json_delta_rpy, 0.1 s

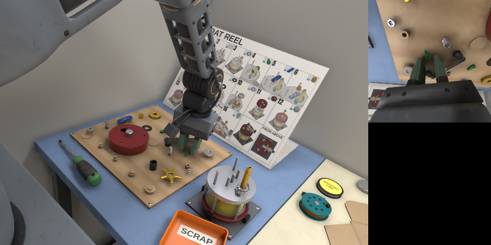R 566 52 18, 0 0 -100, -29 96 0, 22. Base. Camera 58 -277 455, 70 49 -52, 64 -75 15

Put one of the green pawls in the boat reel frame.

{"arm": {"position": {"x": 0.0, "y": 0.1, "z": -1.1}}}
